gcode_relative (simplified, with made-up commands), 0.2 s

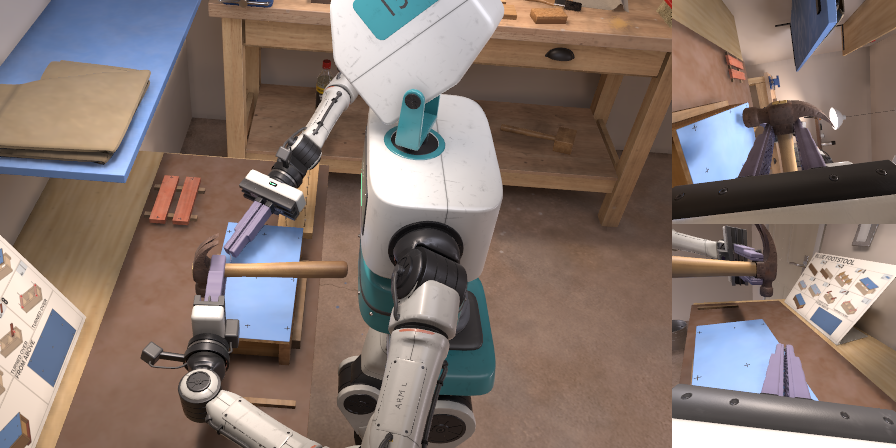R 385 -39 972, 48 81 -34, 86 -51 -1, 3. L 387 113 1063, 5 -100 -1, 0 -1 100, 31. Base. Camera 216 1003 1974, -2 -75 -66, -100 -3 6

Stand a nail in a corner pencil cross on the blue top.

T1 G91 G1 X8.7 Y45.8 Z0.4 A0.0 B0.0 C0.0 S0.2
T2 G91 G1 X0.0 Y0.0 Z0.0 A0.0 B0.0 C0.0 S0.1
